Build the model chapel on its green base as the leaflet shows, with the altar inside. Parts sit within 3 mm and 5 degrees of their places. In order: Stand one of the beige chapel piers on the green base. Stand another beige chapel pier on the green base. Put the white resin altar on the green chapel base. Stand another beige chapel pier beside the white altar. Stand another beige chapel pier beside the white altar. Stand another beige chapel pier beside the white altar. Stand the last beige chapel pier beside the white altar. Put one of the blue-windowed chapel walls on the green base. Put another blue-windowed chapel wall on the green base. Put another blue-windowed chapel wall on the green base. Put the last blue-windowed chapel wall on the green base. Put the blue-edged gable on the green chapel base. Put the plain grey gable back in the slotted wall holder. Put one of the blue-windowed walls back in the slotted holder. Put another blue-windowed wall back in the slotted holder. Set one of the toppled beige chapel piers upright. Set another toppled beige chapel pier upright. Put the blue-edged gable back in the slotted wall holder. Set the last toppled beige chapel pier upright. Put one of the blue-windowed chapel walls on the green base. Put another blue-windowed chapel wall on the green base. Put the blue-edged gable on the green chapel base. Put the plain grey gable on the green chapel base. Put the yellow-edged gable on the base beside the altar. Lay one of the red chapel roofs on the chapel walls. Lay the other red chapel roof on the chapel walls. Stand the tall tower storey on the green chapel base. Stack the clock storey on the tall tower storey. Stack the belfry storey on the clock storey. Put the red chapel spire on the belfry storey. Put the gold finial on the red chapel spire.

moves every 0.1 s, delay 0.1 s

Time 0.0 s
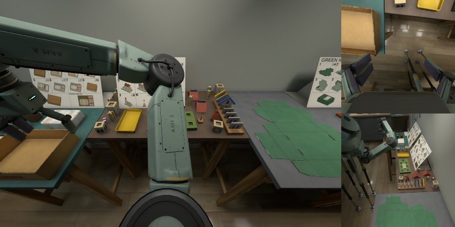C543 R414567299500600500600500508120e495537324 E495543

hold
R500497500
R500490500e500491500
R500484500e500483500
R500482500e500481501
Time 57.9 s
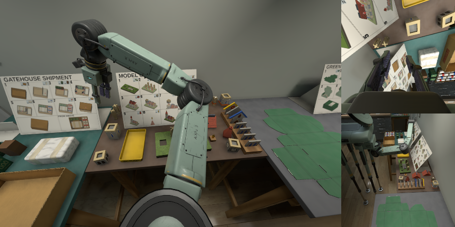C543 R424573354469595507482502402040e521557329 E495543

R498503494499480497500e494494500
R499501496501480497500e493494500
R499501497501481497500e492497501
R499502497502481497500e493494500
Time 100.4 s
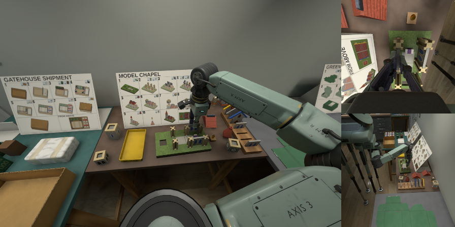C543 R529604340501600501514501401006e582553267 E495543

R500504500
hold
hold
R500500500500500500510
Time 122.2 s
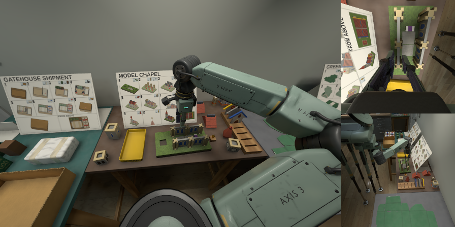C543 R515595338500600501513501401019e577546273 E495543

R553494514
R553495514e506505486
R553495513500501499500
R554494514
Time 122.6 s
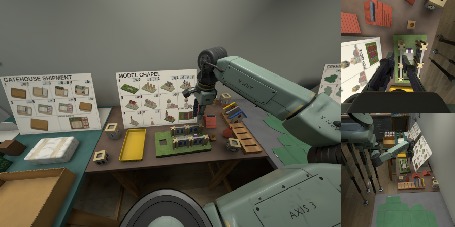C543 R536591344499600501512501401019e580549267 E495543

R553495514500501500500
R553495514500501499500
R553495514500501499500
R553495514500501499500
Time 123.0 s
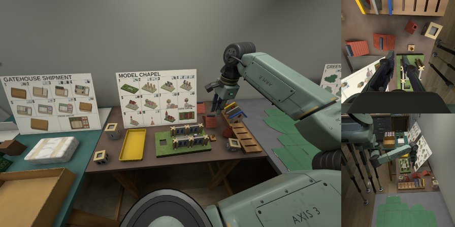C543 R558589349499600501511501401019e582551265 E495543

R554496514500501499500
R551496514500501499500
R547496513500501499500
R538499511
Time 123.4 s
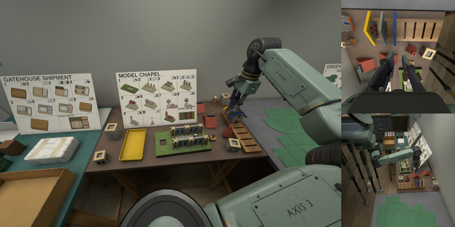C543 R580587355499600500509500400019e581552268 E495543

R526504507
R515507504
R507507503
R503506502500501499500
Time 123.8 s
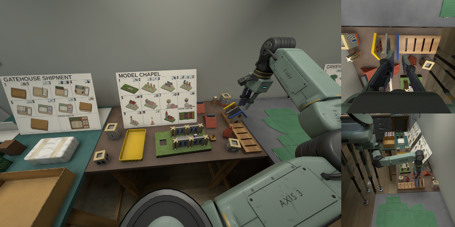C543 R592588358499600500509500400019e580553272 E495543

R500505501
R500503500
hold
R500501500
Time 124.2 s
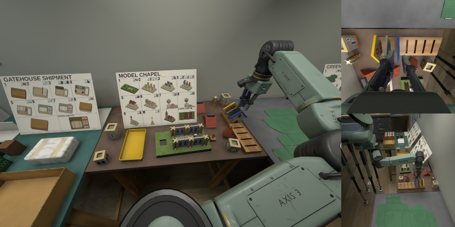C543 R593590358500600500508500400019e580553272 E495543

hold
hold
hold
R500504500
R499509500
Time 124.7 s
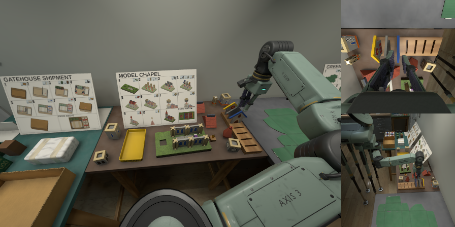C543 R593590358500600500508500400019e580554272 E495543

R499516500
R500520500
R500519500
R500515500
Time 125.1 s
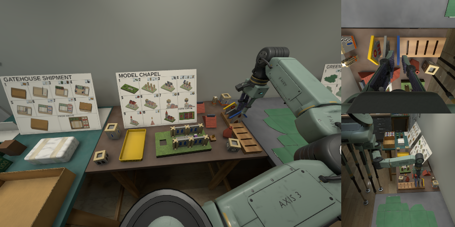C543 R593596358500600500508500400019e582556271 E495543

R500509500
R500504500
hold
hold
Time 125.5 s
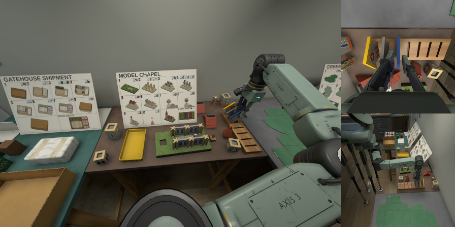C543 R593600358500600500508500400019e582559271 E495543

R500500500501500500481
hold
R500500500500500500500
hold
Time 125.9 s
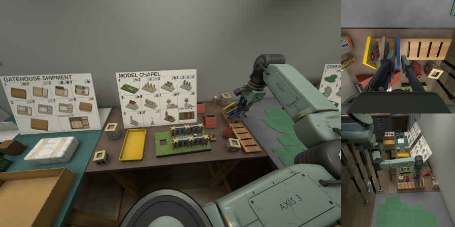C543 R593600358500600501508500400012e583559270 E495543

hold
hold
hold
hold
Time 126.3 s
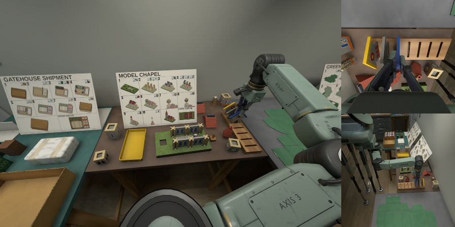C543 R593600358500600500508500400006e582559270 E495543

R500496500
R500491500
R500485500
R500482500
R500474500
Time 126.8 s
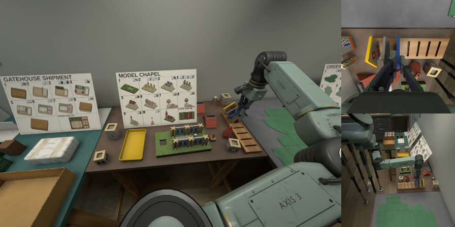C543 R593597358500600500508500400006e582557271 E495543

R500466500
R500455500
R499449500
R494450498500498500500
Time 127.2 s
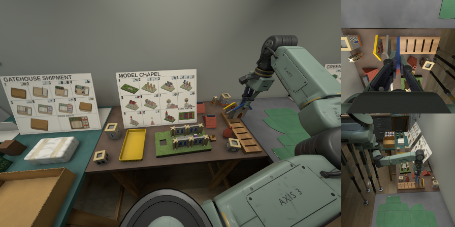C543 R593583358500600500508500400006e579550273 E495543

R488457496500495500500
R479472493500489500500
R472489490500484500500
R467500488500481500500
